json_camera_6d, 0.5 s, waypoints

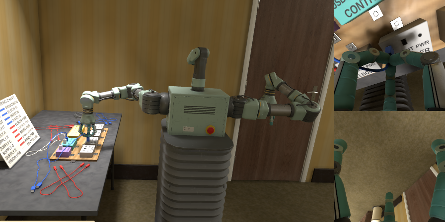R 590 47 1611, -7 96 27, -8 -28 96, 142, tips 0 -82 147, 71 41 147, -71 41 147. L -483 156 1643, -8 96 27, -15 -28 95, 1, tips 0 8 131, 8 -2 133, -9 -3 133. Base. Camera 719, 7 -96 -27
{"right": {"position": [0.590, 0.047, 1.611], "rotation": [-0.994, -0.045, -0.101, -0.085, -0.277, 0.957], "gripper": 0.142, "thumb": [0.000, -0.082, 0.147], "index": [0.071, 0.041, 0.147], "middle": [-0.071, 0.041, 0.147]}, "left": {"position": [-0.483, 0.156, 1.643], "rotation": [-0.987, -0.032, -0.160, -0.145, -0.278, 0.950], "gripper": 0.001, "thumb": [0.000, 0.008, 0.131], "index": [0.008, -0.002, 0.133], "middle": [-0.009, -0.003, 0.133]}, "base": [0.000, 0.000, 0.000]}

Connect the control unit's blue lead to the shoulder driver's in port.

{"right": {"position": [0.589, 0.047, 1.611], "rotation": [-0.994, -0.044, -0.101, -0.085, -0.277, 0.957], "gripper": 0.142, "thumb": [0.000, -0.082, 0.147], "index": [0.071, 0.041, 0.147], "middle": [-0.071, 0.041, 0.147]}, "left": {"position": [-0.483, 0.165, 1.648], "rotation": [-0.987, -0.031, -0.159, -0.144, -0.280, 0.949], "gripper": 0.000, "thumb": [0.000, 0.000, 0.126], "index": [-0.008, 0.005, 0.120], "middle": [0.007, 0.004, 0.121]}, "base": [0.000, 0.000, 0.000]}
